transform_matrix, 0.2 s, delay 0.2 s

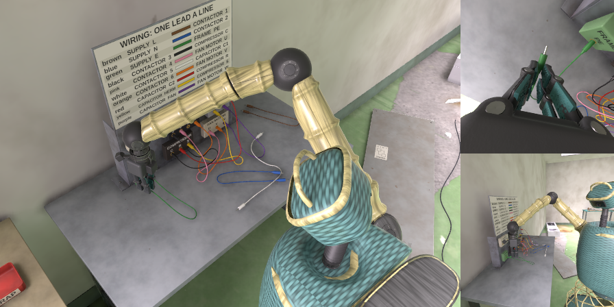R 679 179 142, 3 3 -100, 41 -91 -1, 10. Base. Camera -189 483 1193, 55 -42 -72, -61 -79 0
matrix: 0.910 0.414 0.034 0.679 0.413 -0.910 0.030 0.179 0.043 -0.014 -0.999 0.142; gripper: 0.010
base: 0.000 0.000 0.000

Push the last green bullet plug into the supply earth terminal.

matrix: 0.984 0.175 0.031 0.680 0.174 -0.985 0.011 0.082 0.032 -0.005 -0.999 0.211; gripper: 0.000
